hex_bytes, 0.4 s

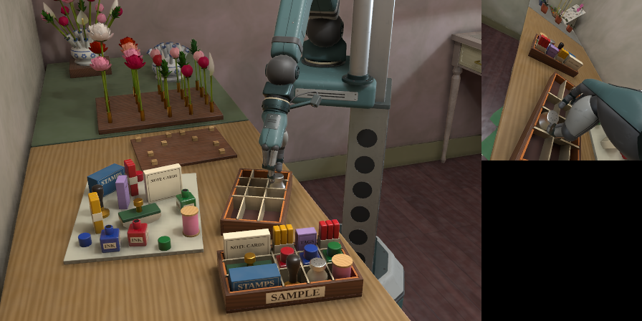R 67 562 1091, 2 100 0, -36 1 -93, 24, tips 16 20 124, 16 74 125, 6 44 66. Base. Camera 637, -1 44 90, 100 2 0

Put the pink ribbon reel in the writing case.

5F4A88748787947A96B0C7F37F78018008008008007FE83F800800800
